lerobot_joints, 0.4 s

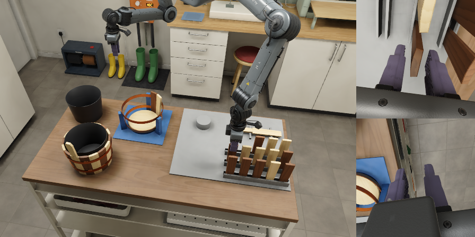R joints -18 -1 3 124 0 -106 43, 320 -260 280, 0 0 -100, -72 -70 0, 25. L joints 57 80 -119 88 -28 -4 48, 237 568 150, 0 0 -100, 77 64 0, 30. Torso joints 756. Base. Camera 996 1061 1155, -47 -55 -69, -76 65 1
{"right_j1.pos": -18.0, "right_j2.pos": -0.7, "right_j3.pos": 2.6, "right_j4.pos": 124.3, "right_j5.pos": 0.0, "right_j6.pos": -106.3, "right_j7.pos": 43.2, "right_grip.pos": 27, "left_j1.pos": 56.7, "left_j2.pos": 79.7, "left_j3.pos": -119.3, "left_j4.pos": 87.8, "left_j5.pos": -27.7, "left_j6.pos": -3.7, "left_j7.pos": 47.5, "left_grip.pos": 32, "t1.pos": 756.5, "forward.pos": 0.0, "left.pos": 0.0, "turn_left.pos": 0.0}

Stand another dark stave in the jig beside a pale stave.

{"right_j1.pos": -18.0, "right_j2.pos": -0.7, "right_j3.pos": 2.6, "right_j4.pos": 124.3, "right_j5.pos": 0.0, "right_j6.pos": -106.3, "right_j7.pos": 43.2, "right_grip.pos": 27, "left_j1.pos": 56.3, "left_j2.pos": 79.3, "left_j3.pos": -119.4, "left_j4.pos": 87.4, "left_j5.pos": -27.2, "left_j6.pos": -3.8, "left_j7.pos": 47.7, "left_grip.pos": 32, "t1.pos": 756.4, "forward.pos": 0.0, "left.pos": 0.2, "turn_left.pos": 0.0}
